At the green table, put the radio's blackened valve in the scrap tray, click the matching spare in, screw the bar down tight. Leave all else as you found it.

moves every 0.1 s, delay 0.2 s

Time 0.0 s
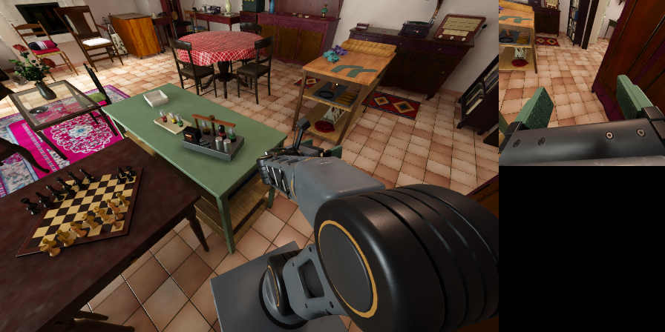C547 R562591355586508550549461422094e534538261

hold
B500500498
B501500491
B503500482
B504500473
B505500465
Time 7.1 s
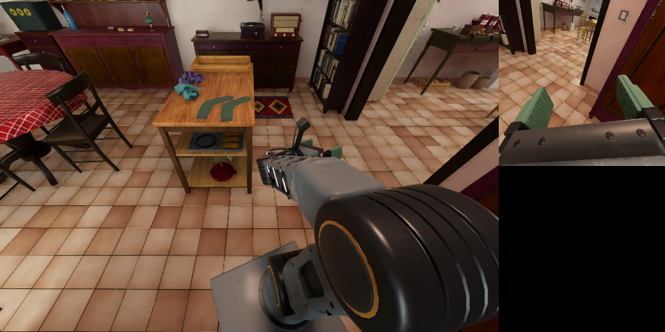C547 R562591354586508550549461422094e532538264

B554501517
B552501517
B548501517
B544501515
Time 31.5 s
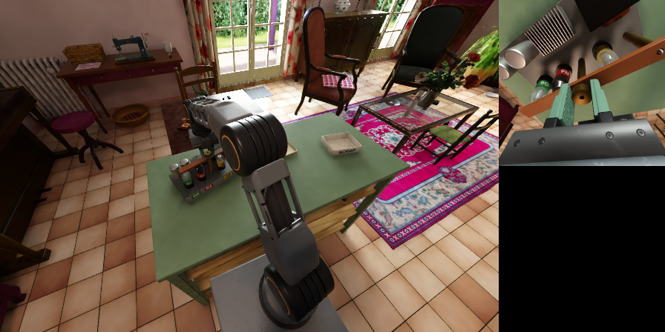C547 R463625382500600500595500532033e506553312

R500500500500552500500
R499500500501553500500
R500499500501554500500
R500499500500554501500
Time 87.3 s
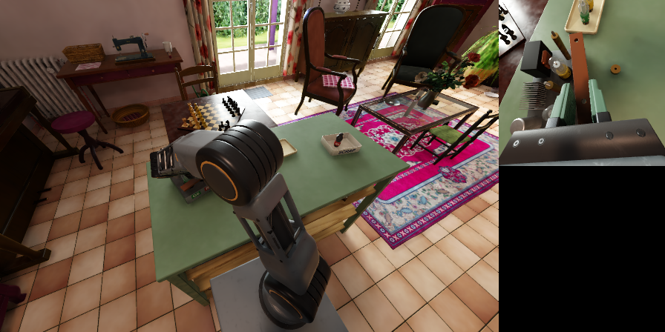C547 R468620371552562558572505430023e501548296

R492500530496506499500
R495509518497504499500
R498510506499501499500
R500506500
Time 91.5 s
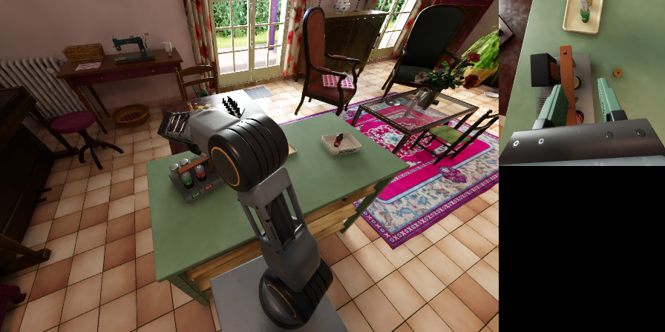C547 R476616379544581539571495430046e507547299

R530519487486496509500
R528524488487496509500
R525529488487496510500
R521534489487496510500
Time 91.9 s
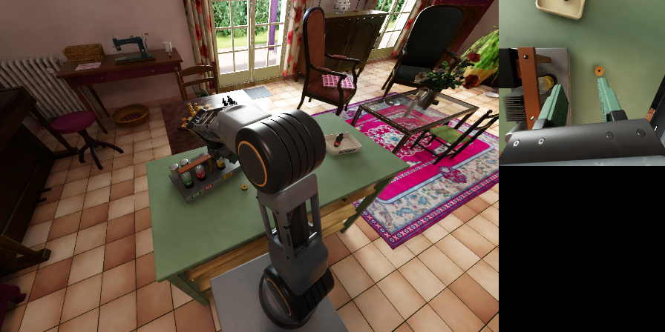C547 R490624373529593524577492437046e517543296

R518539491488495511500
R513542493489495511500
R508543495491496511500
R504537497493497510500
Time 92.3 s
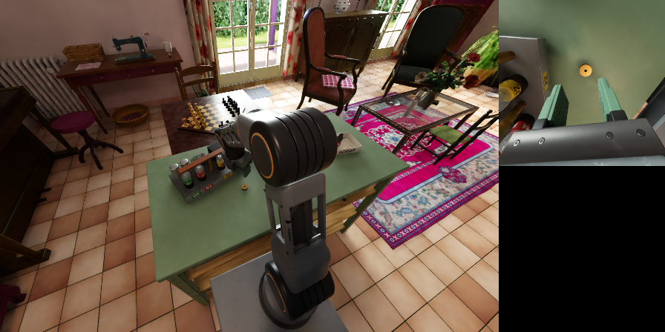C547 R498641369512599507583494444046e519544301

R502527498496497507500
R501515499498498504500
R500506499
hold
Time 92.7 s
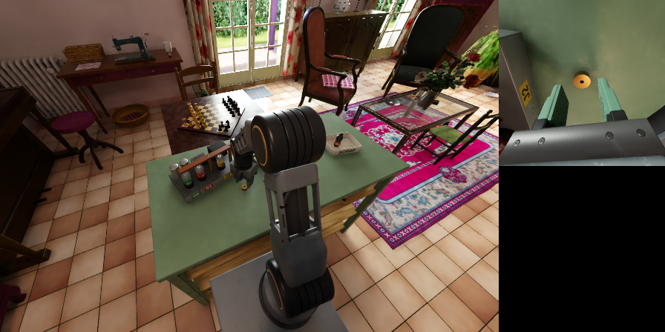C547 R499653368501600500585499448046e519547307

hold
R500501500
R500508501
R500515501
R500516501
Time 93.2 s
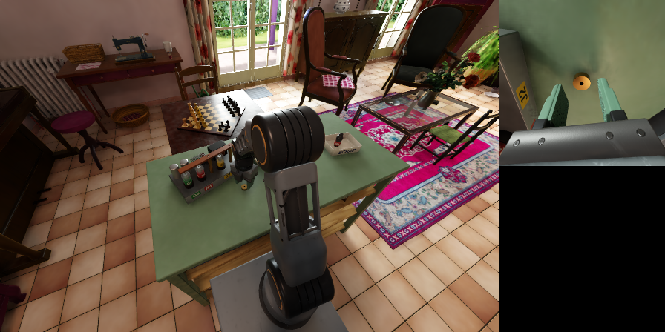C547 R499655368500600500585500448046e519548309

R500514500
R500509500
hold
hold
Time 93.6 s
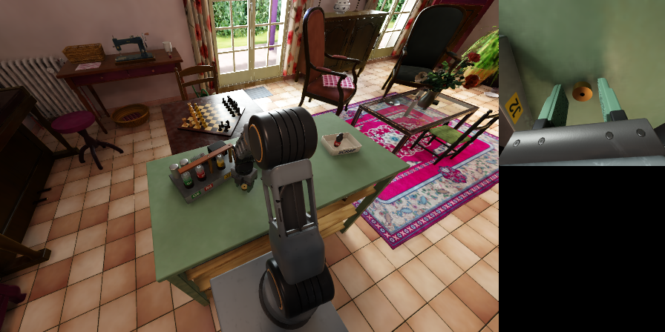C547 R499661369500600500585500448046e518550312

R500499500500500500460
R500500500500500500460
R500500500500500500460
R500500500500500500460
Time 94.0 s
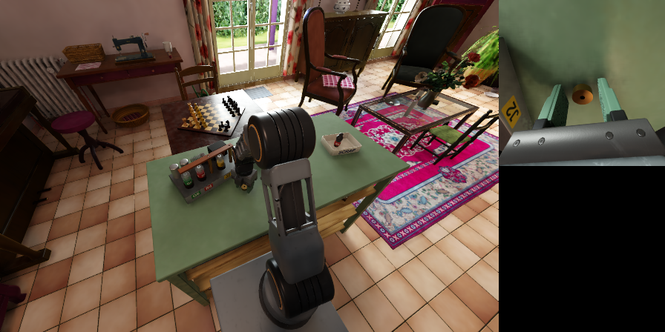C547 R499662369500600500585500448043e518550312

R500500500500500500466
hold
hold
hold
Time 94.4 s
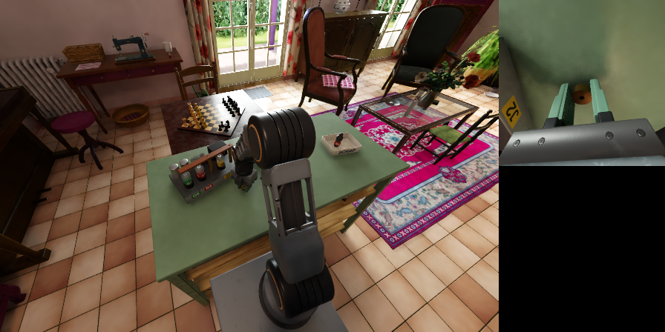C547 R499662369500600500585500448026e518550312

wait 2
R500489500501498500500
R499476500501496500500
R497464501501492501500
R494458503502488501500
R489455505503485501500
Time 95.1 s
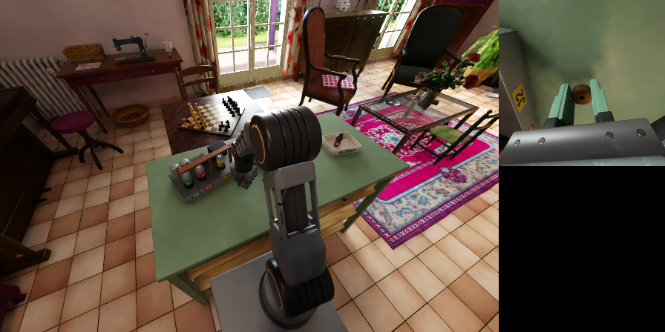C547 R499654369500600501588500452026e519548309

R485455506503484500500
R481459507502484500500
R478464509502483500500
R474468511502483500500
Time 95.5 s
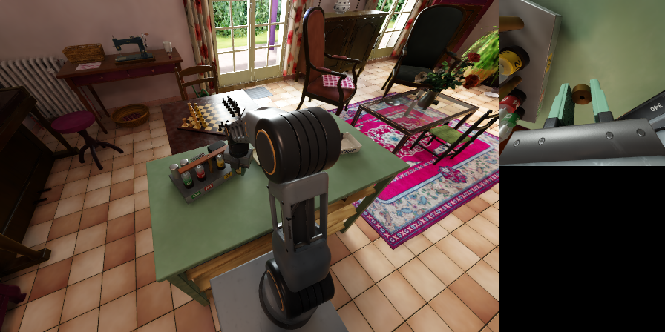C547 R492632371498600505597503476026e521543298

R471472511501484500500
R469477512501484500500
R467482513500483500500
R466488513499483499500
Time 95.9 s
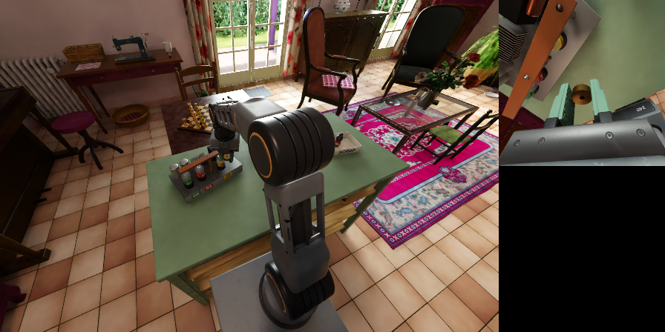C547 R479620376497600507600503502026e517544300

R466495513498484498500
R472504510497487498500
R480512507496490498500
R490514504497494499500
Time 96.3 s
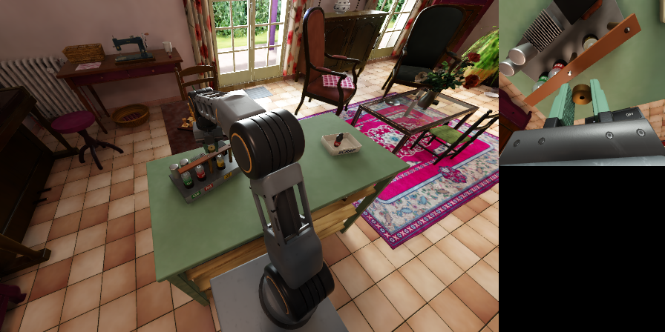C547 R465617381499600503597501526026e509550308

R497512501
R500506499500500500500
hold
hold
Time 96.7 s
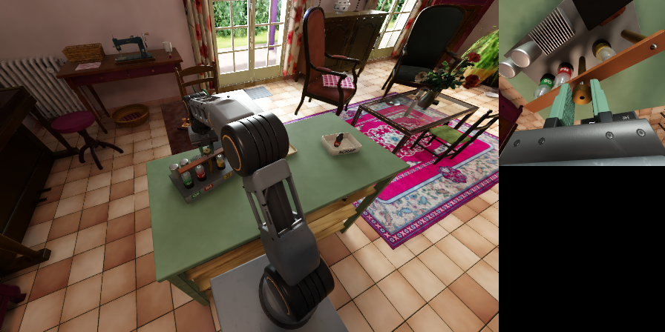C547 R462622382500600500595500531026e507553312

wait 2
R500501501
R500502501
R500503501
R500504500
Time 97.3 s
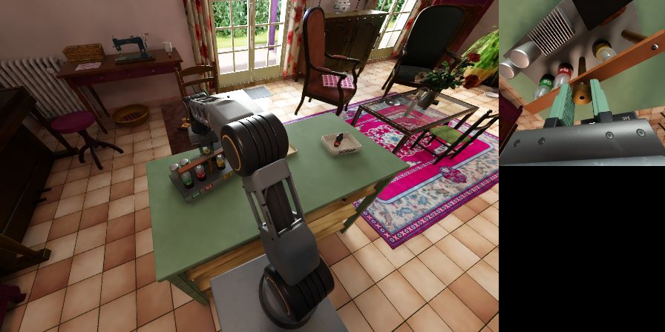C547 R462623382500600500595500531026e507553312

R501504500
R501504500
R500504500
R500506500
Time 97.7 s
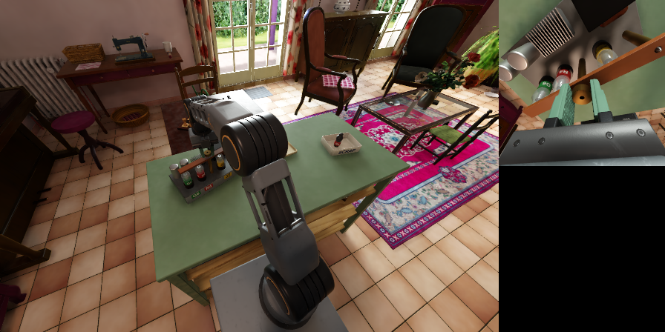C547 R462624383500600500595500531026e506553312

R500500500
hold
hold
hold
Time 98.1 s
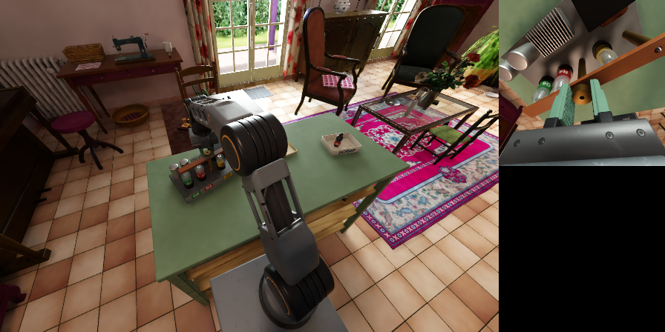C547 R462624383500600500595500531026e506553312

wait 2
R500501500500523500500
R500501500500546500500
R500501500500553500500
R500501500500554500500
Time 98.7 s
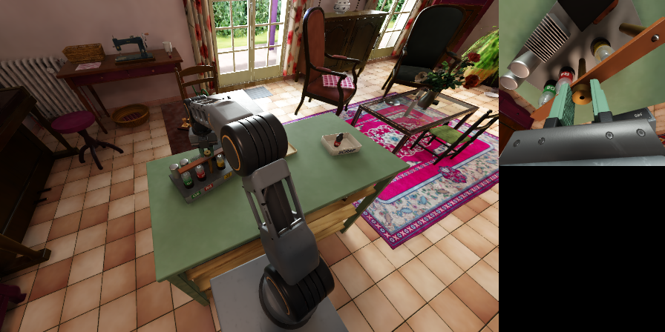C547 R462624383500600500600500497026e506553312

R499501500500554500500
R499501500500555500500
R499501500500555500500
R498501501500554500500
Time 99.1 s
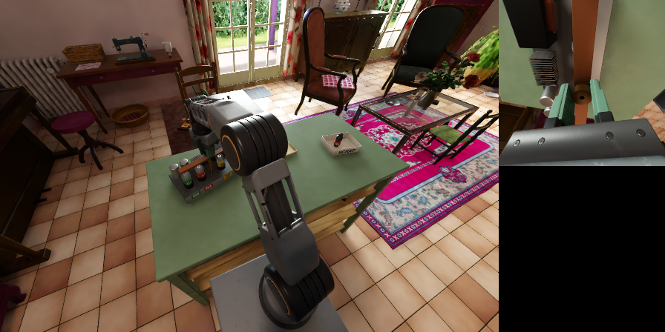C547 R463624382500600500565500424026e506553312

R498501501500554500500
R498501501500554500500
R498501502501554500500
R498501502501554500500
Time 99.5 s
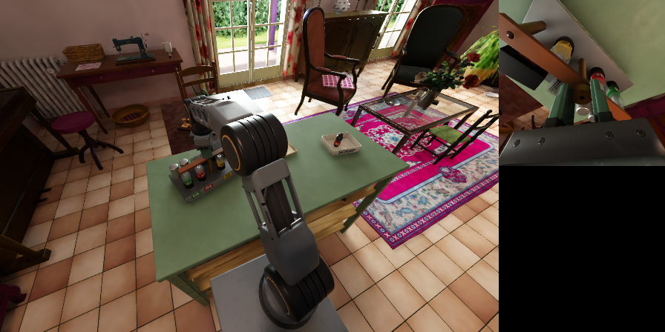C547 R463624382500600500498500400026e506553312

R498501502501554500500
R499501502501554500500
R499501503501554500500
R499501503501555500500
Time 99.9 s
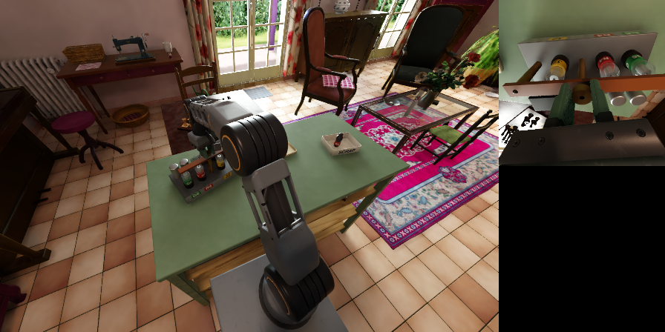C547 R463624382500600500418500443026e506553312

R499501503501554500500
R499501503501554500500
R500501503501554500500
R500501503501554500500
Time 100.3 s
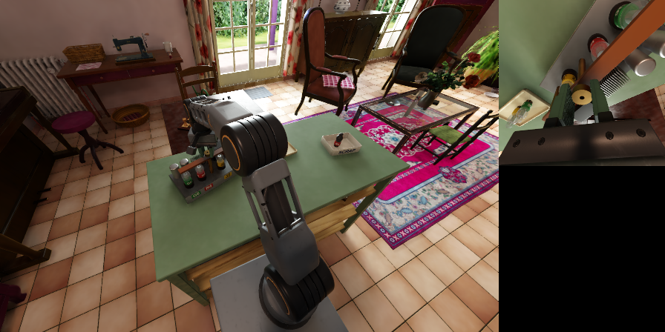C547 R462624382500600499403500522026e506553312

R500501503501555500500
R501501502501554500500
R501501502501554500500
R501501502501554500500
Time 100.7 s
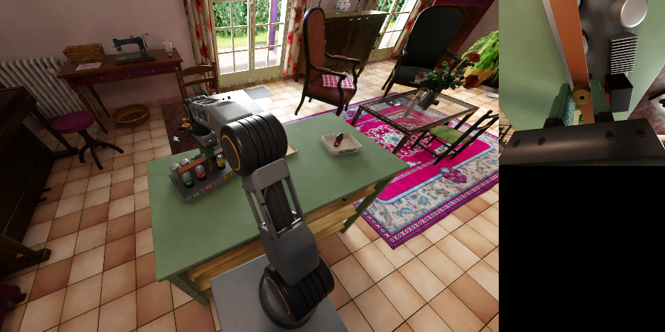C547 R462624382500600500451500587026e506553312

R501501502501554500500
R501501501500555500500
R501501501500554500500
R502501501500550499500
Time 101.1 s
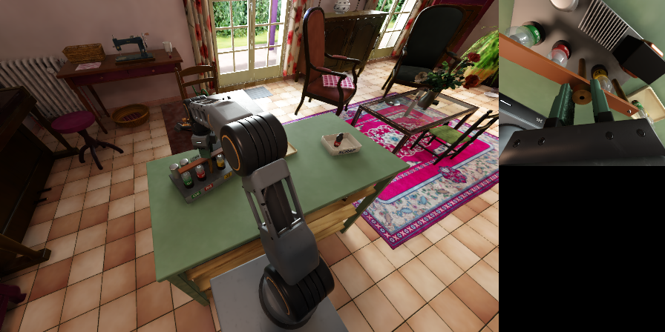C547 R462625382499600500532500595026e506553312

R501501500500532499500
R501501500
hold
hold
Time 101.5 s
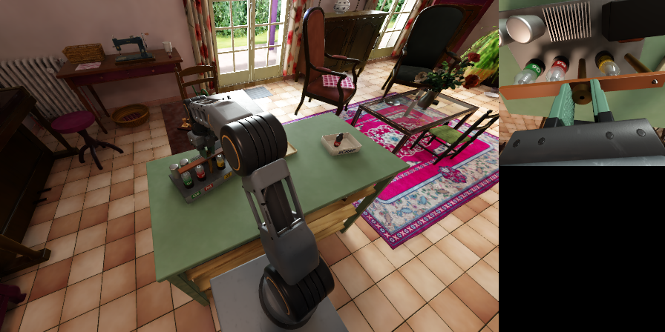C547 R462625382500600500572500569026e506554312

R501501500500498500510
R501501500500493500508
R501501500500474499500
R501501500500455499500
R500500500500447500500
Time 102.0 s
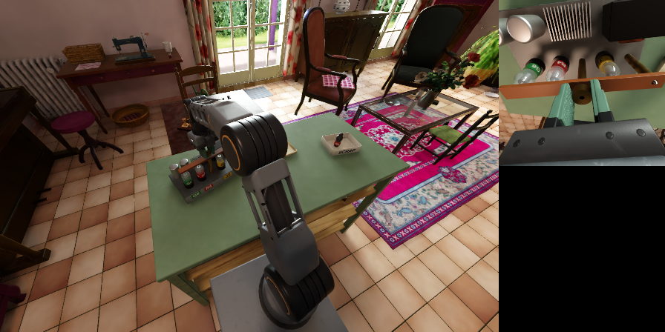C547 R462625382500600500569500572031e506553312

R500500500500446500500
R500500500500446500500
R500500500500446500500
R500499501500446500500
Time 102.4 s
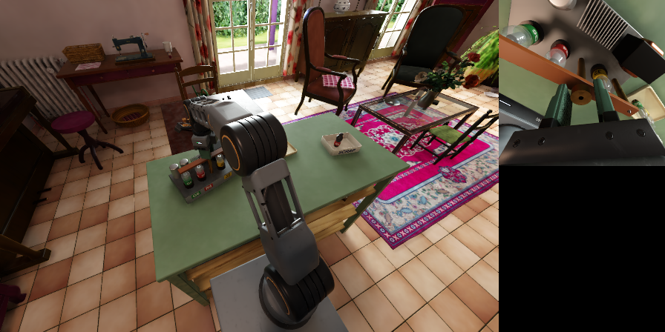C547 R462625382500600500491500600034e506554312

R500499501500445500500
R500500500500446500500
R500500500500446500500
R500500500500446500500
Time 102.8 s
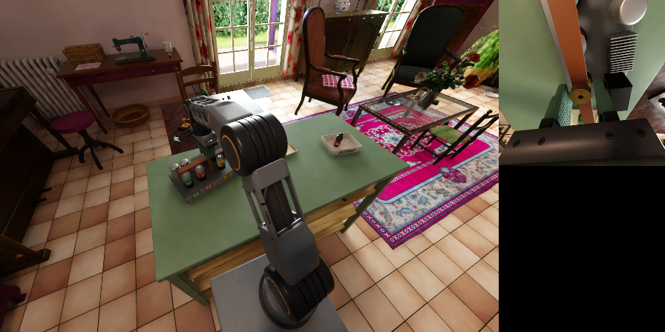C547 R462625383500600500420500560034e506553312

R500500500500446499500
R500500500500446499500
R500500500499446500500
R500500500499446500500
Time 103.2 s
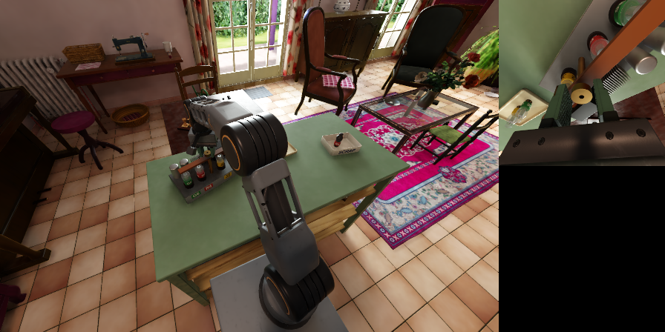C547 R462625383500600500402500481034e506553312

R500500500500446500500
R500500500500446500500
R500500500500446500500
R500500500500445500500
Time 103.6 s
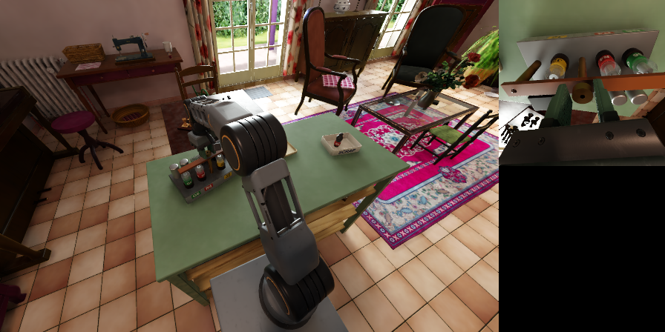C547 R462625383500600500448500415034e506554312

R500500499500445500500
R500500500500446500500
R500500500500446500500
R500500500500446500500
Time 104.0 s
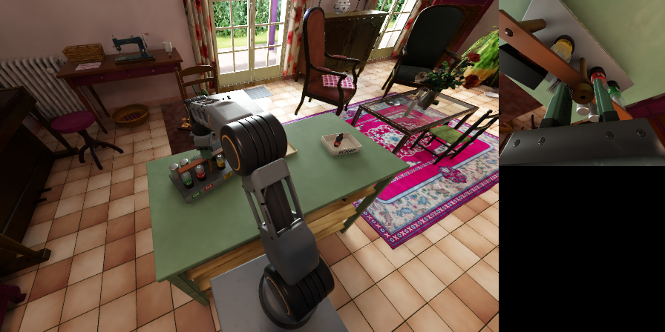C547 R462625382500600500529500404034e506554312

R500500500500446500500
R500500500500446500500
R501500500500446500500
R501500500500446500500
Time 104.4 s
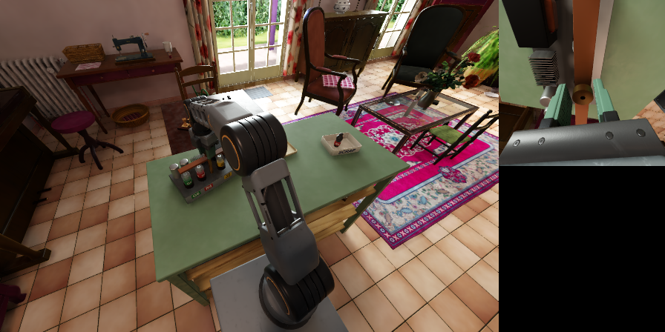C547 R462625382500600500590500457034e506554312

R500500500500450500485
R500500500500471500500
R500500500500497500500
R500500500501524500500
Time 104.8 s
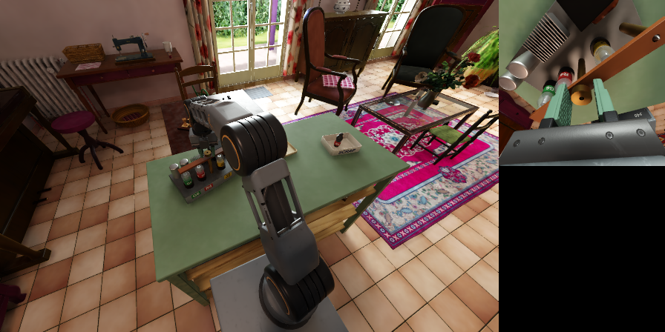C547 R462625382500600500595500530034e506554312

R500500500501545500500
R500500500500553500500
R500500500500554500500
R500500500500554500490
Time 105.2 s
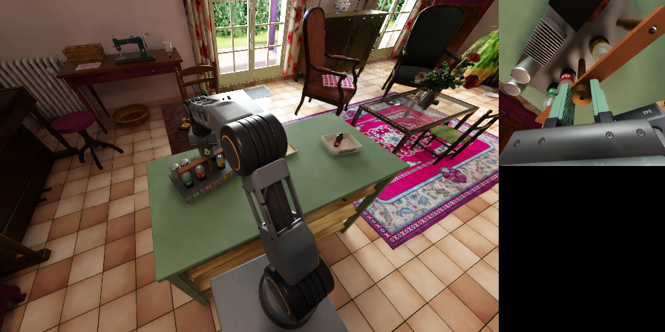C547 R462625382500600500599500486026e506554312

R499500500500554500500
R499500500501555500500
R499500501501555500500
R499500501500554500500
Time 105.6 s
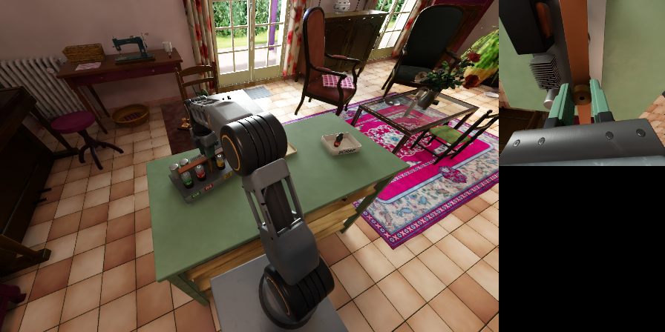C547 R463625382500600500556500417026e506554312

R499500501501554500500
R499500501501554500500
R499500502501554500500
R499500502501554500500
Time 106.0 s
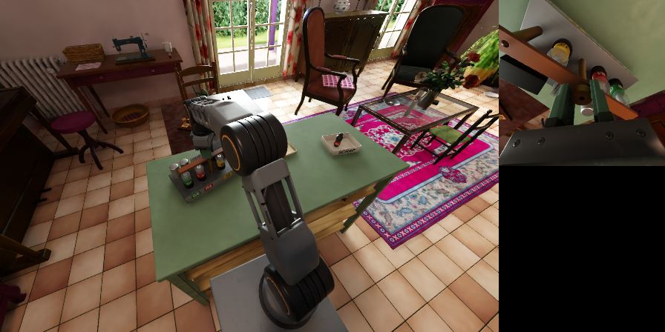C547 R463625382500600499477499403026e506553312

R499500502501554500500
R499500502501555500500
R499500502501554500500
R499500502501554500500
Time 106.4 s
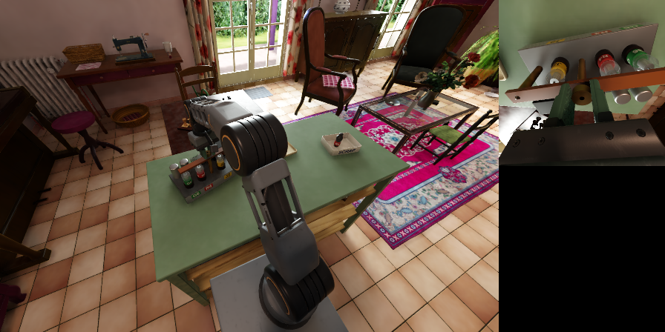C547 R463625382500600499412499452026e506553312

R500500502501554500500
R500500502501554500500
R500500502501555499500
R500500502500554499500
